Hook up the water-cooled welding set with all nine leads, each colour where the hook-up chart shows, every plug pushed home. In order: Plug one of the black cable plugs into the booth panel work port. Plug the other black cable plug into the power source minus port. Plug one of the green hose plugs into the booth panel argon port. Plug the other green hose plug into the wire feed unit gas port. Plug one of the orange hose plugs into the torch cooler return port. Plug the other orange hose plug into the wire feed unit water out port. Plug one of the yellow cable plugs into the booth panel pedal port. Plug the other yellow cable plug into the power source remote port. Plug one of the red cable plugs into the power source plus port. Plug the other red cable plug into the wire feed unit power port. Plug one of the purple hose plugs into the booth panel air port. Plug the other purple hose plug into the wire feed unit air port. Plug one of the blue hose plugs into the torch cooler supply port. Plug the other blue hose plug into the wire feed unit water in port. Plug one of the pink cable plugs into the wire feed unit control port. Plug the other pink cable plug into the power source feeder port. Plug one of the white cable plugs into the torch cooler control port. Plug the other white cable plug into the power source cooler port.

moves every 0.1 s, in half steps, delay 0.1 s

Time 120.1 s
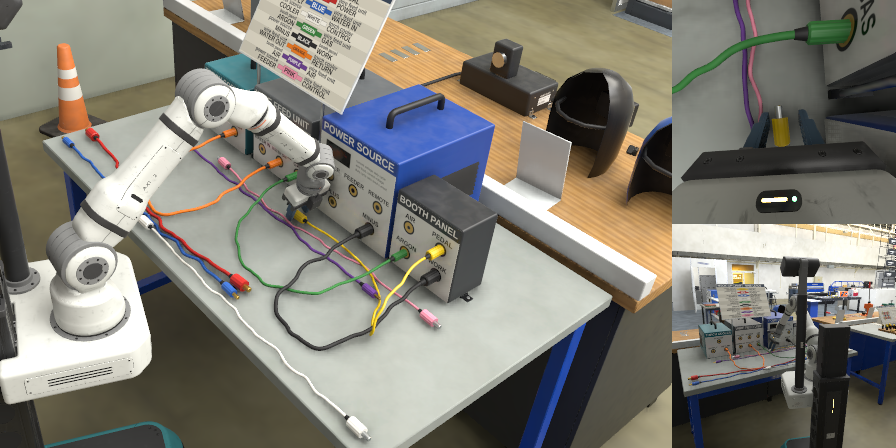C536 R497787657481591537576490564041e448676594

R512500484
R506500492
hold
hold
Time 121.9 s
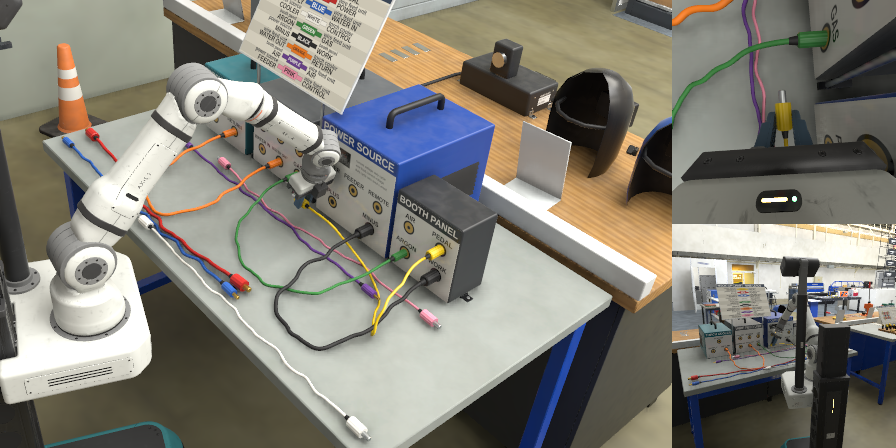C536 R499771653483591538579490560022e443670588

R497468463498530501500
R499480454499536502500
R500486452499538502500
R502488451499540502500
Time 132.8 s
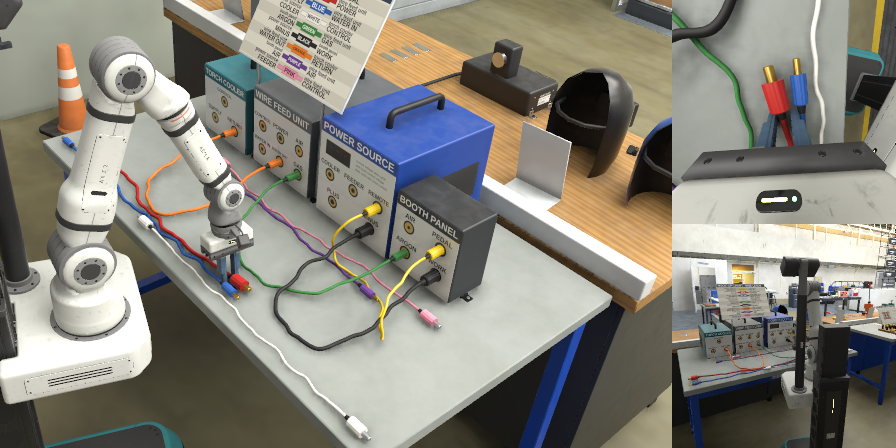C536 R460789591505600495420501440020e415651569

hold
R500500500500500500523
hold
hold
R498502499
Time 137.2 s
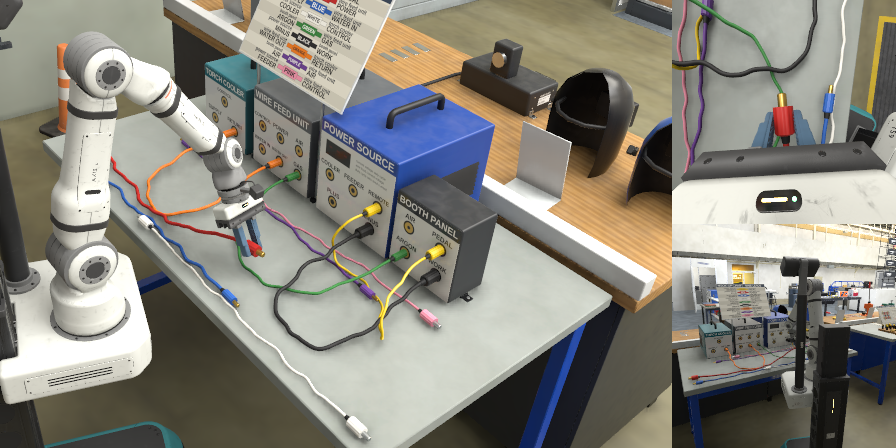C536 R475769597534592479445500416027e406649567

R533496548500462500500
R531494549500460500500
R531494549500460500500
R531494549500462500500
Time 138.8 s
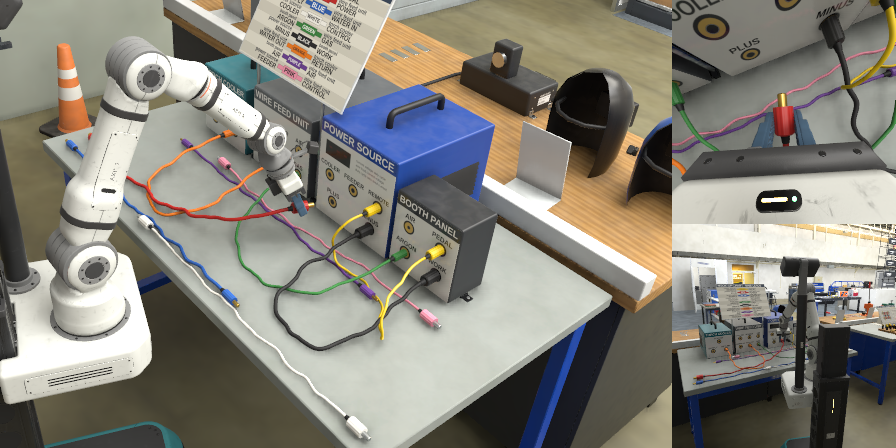C536 R500766636535592518547500412026e421655578

R527502546500464500500
R525512541500470500500
R524526532500478500500
R522540525
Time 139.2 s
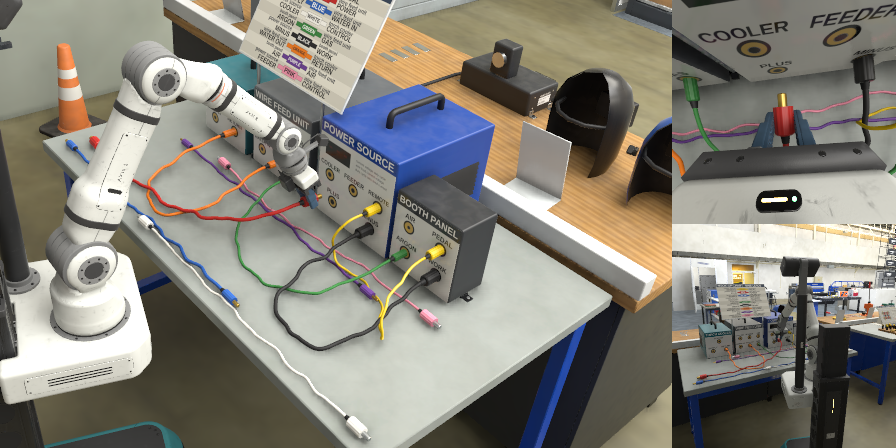C536 R506769645530592525565500424026e428659583

R517544516502496499500
R511534509
R506518505
hold
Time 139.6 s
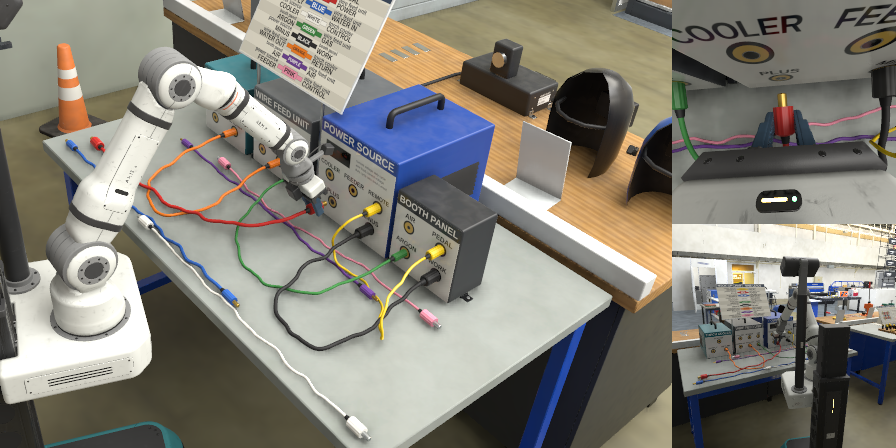C536 R508775646531591526565500424026e433663586

hold
hold
R506500505495498506500
R511502509494498508500
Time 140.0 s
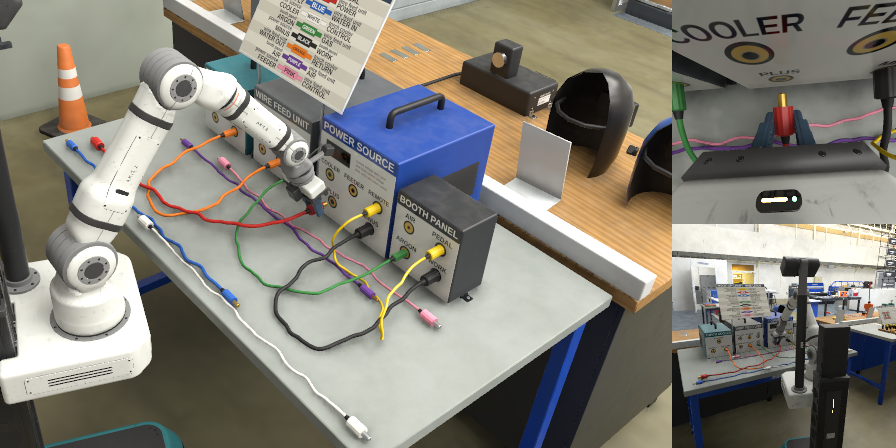C536 R508775647530592526565500424026e433663587

R516502512495500506500
R514500512
R515498514
R515500514
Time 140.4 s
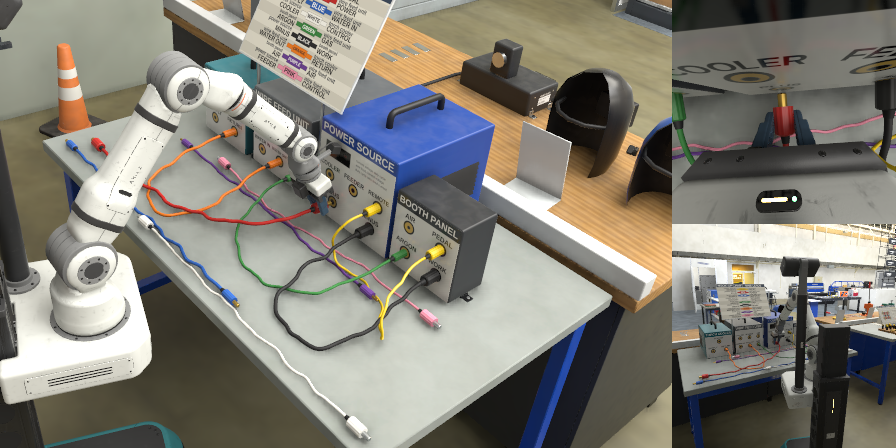C536 R511776650527593524565500424026e436666589

R511498509
hold
R501500502500498500500
R501500502
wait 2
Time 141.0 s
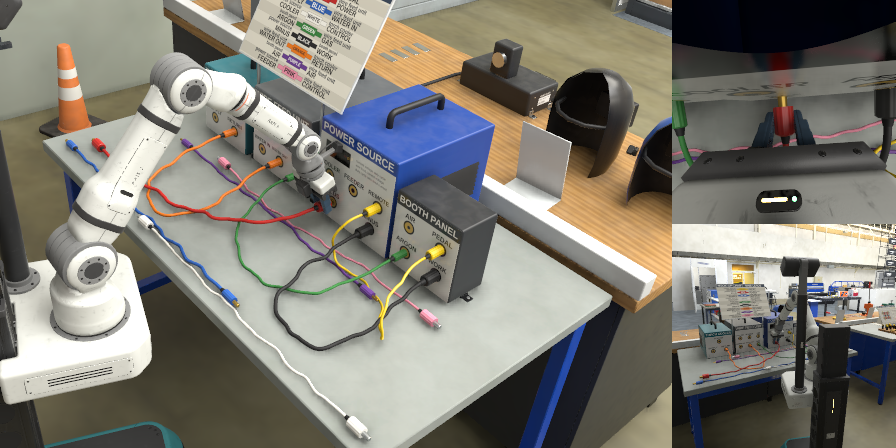C536 R513776651527593524566500424026e437667590

R512500511500502500500
R523502522500504500500
R531502528
R536502531
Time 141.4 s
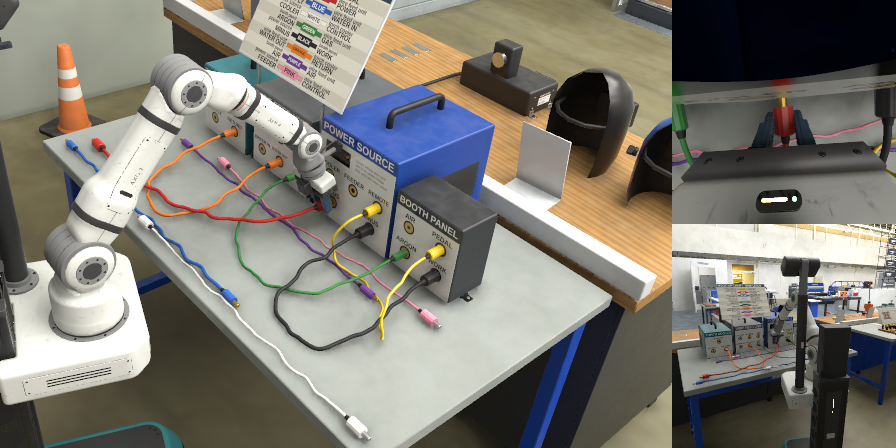C536 R514776652526594522564500423027e439668592

hold
hold
R506498505
R497498497
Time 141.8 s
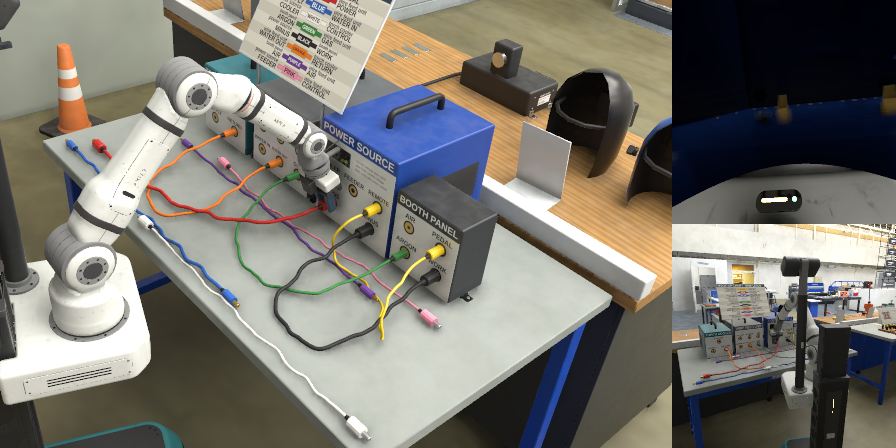C536 R515776653526594522564500424027e439669592

R494498495
hold
hold
R502498501
R509500508500498500500
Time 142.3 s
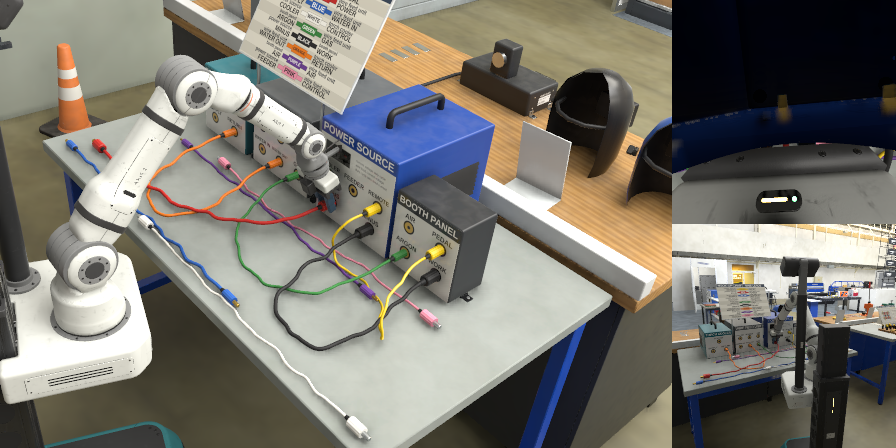C536 R515776653527593523564500423026e439668592

R517502514
R523502520500498500500
R525502522
R523502520
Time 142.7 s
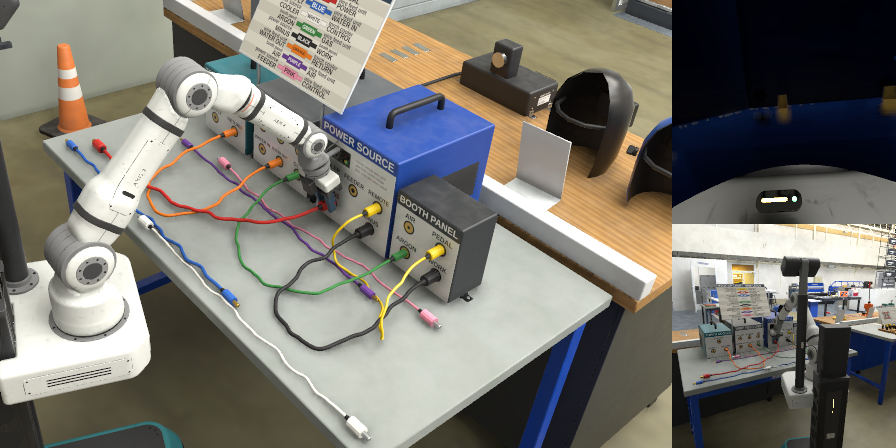C536 R515776653526594522565500424027e440670593

R511502509
R498502499
R497502497
hold
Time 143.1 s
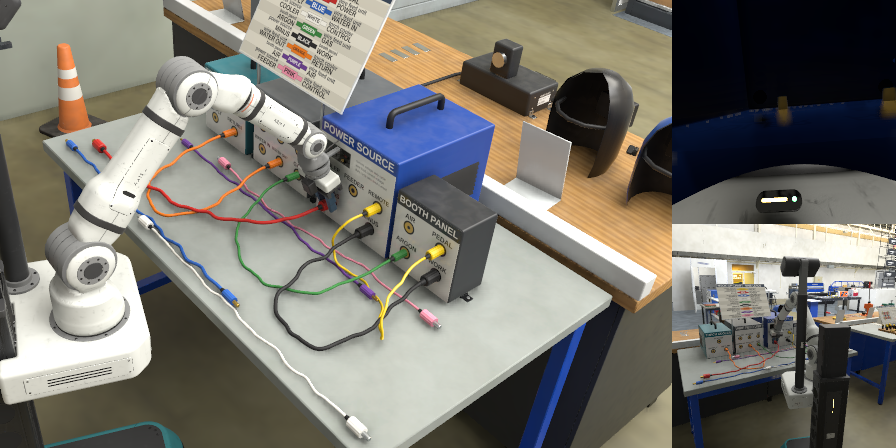C536 R516776653527594523565500424027e439669592

R497502497
hold
hold
R497502497500500500511
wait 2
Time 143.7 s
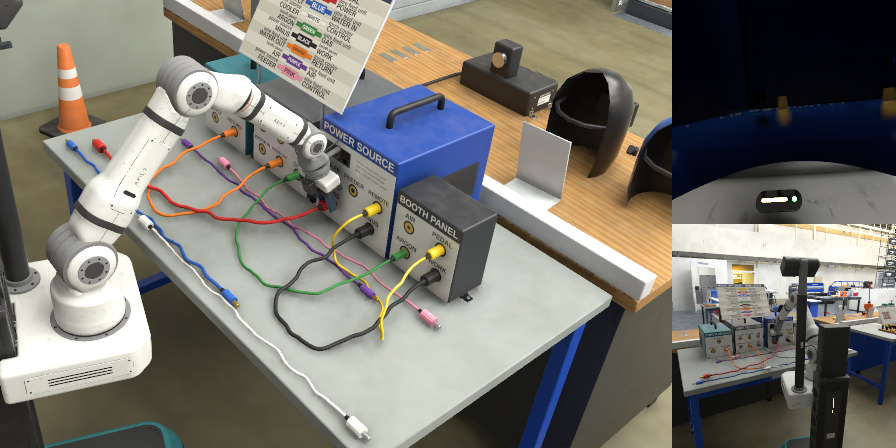C536 R515776653527593523565500424032e439669592

hold
hold
hold
R498492499
R494480495
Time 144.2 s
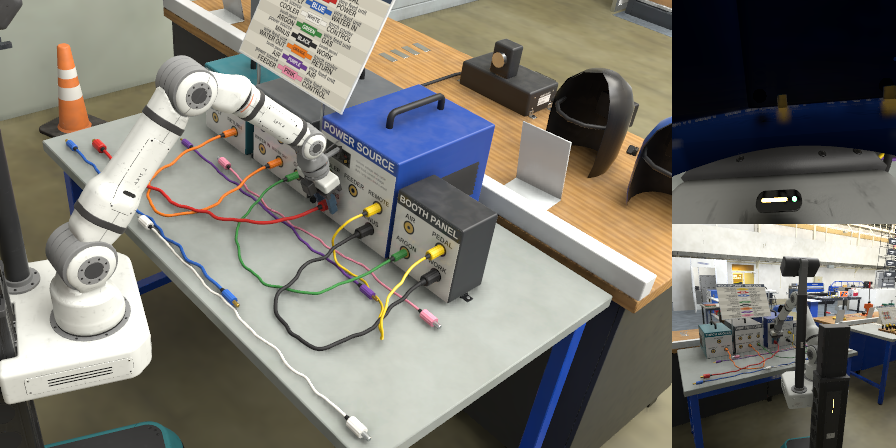C536 R515776653527594523565500424037e439668592

R487462491
R476442489500498500500
R458440498500492500500
R437452513500486500500
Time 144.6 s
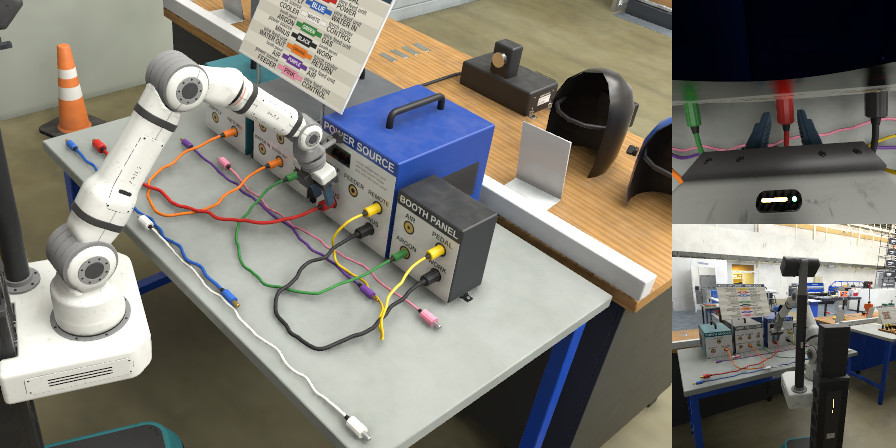C536 R509765652526593524568500426037e433663587

R415474530500478500500
R401488545500472500500
R390498552500470500500
R387502555500470500500
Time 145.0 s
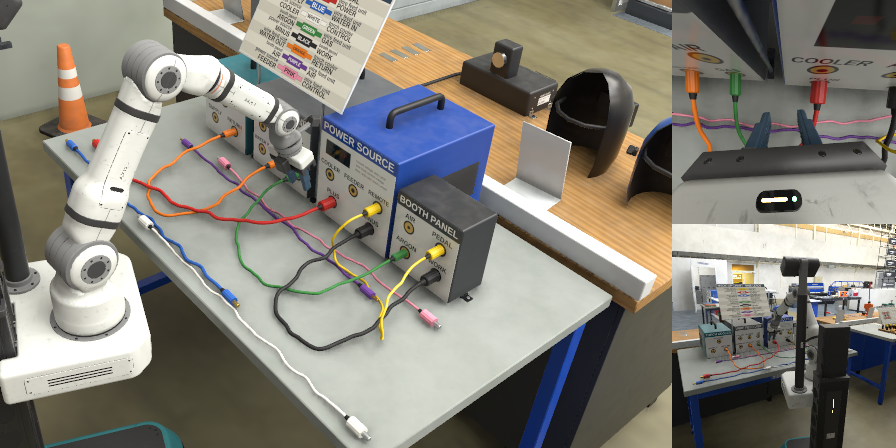C536 R488763661522593529580500440037e423658587

R387502555502468501500
R388502552502468501500
R388502552501468502500
R387502555500468500500
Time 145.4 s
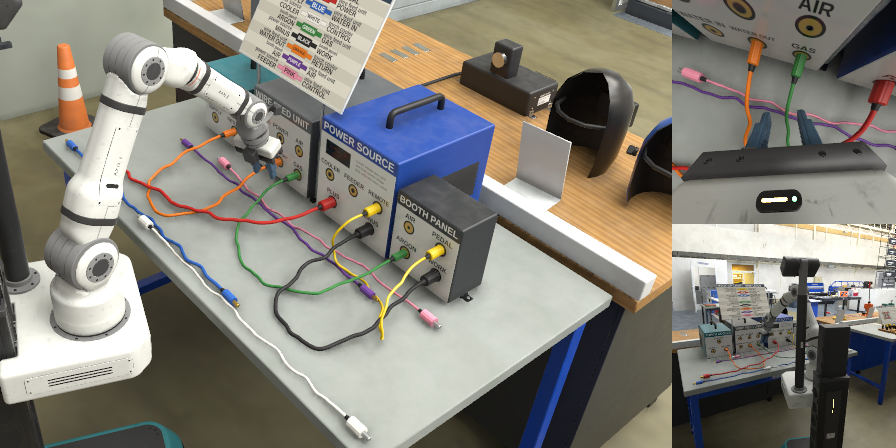C536 R466764672515593533591500460037e415656588

R386502553502468499500
R388502552502468501500
R388502552502468501500
R386502553501468502500
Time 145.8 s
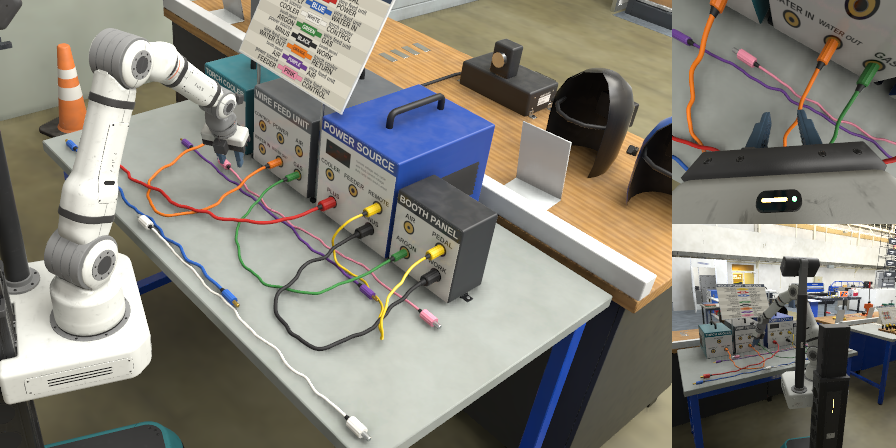C536 R443764683507593537598500481037e408656591

R386502551501468502500
R386500551501468502500
R388502552502468501500
R386502553502468501500
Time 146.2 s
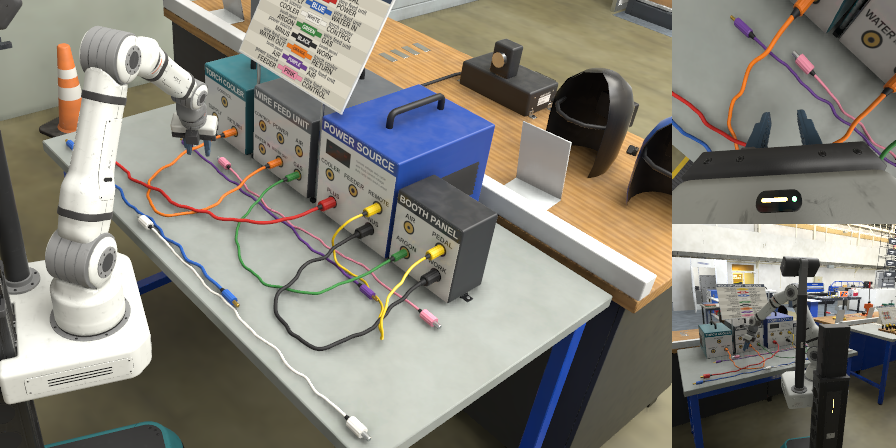C536 R422764692500593538600500500037e402657596

R388502552502468501500
R388500552502468501500
R388502551501468502500
R386502551501468502500
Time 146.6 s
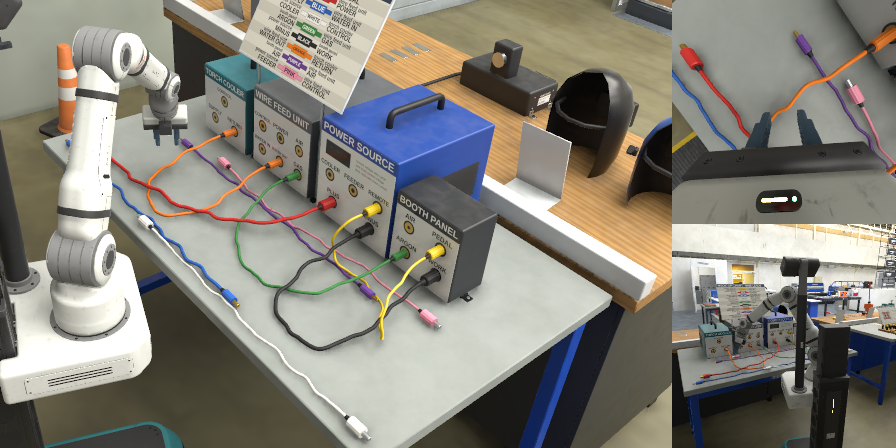C536 R399765702491592537597500523037e396660603

R386502551502468501500
R388500551502468501500
R387500549502470501500
R388500551501470502500
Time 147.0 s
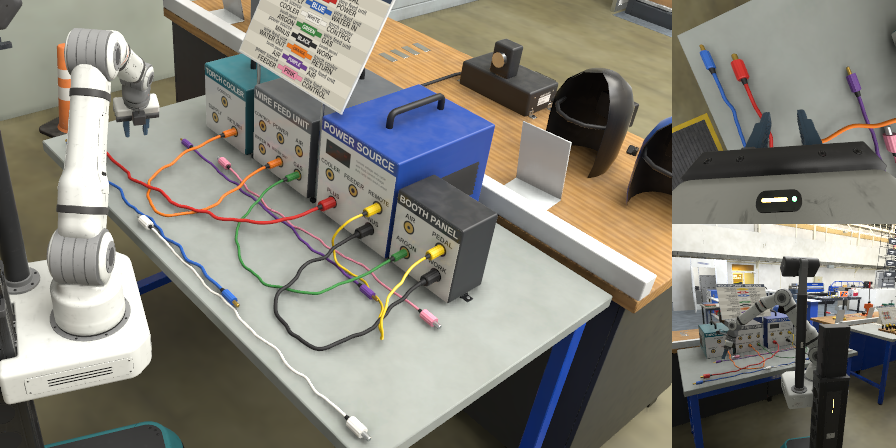C536 R376765713483592535590500543037e388665611

R389502548501470502500
R395502546501470502500
R413500539502474501500
R439500527502482501500
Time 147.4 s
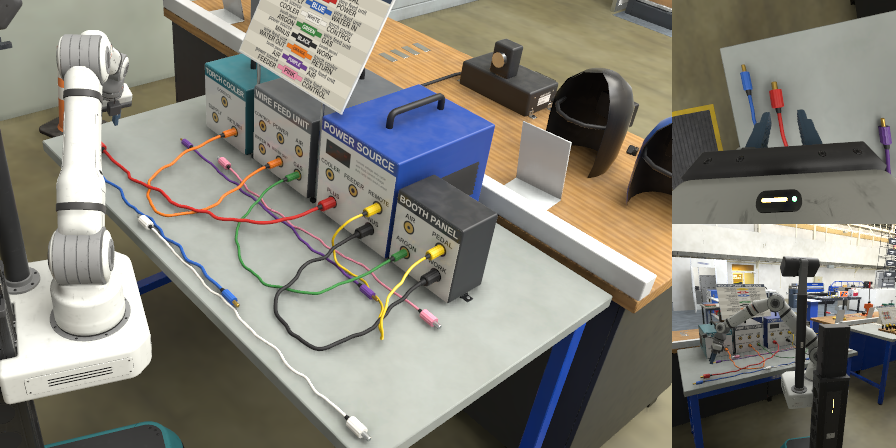C536 R355765722476592531579501561037e381672620

R465500515502490501500
R483500507500496500500
R495498504500498500500
hold
